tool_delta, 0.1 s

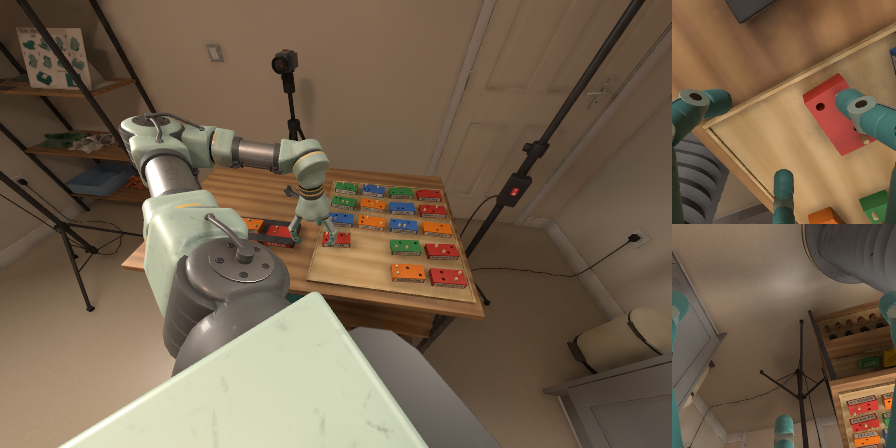R 379 281 -119, 0 100 0, -57 0 82, 142, tips 0 -82 147, 71 41 147, -71 41 147. L -59 488 445, 1 100 0, 13 0 99, 86, tips 0 51 147, 44 -26 147, -44 -26 147. Base. Head 55 45. Camera 576, 0 71 71, 100 0 0

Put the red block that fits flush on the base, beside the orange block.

R500500500500500500500 L425487505500500500501t500500500i500500500m500500500 B500500500
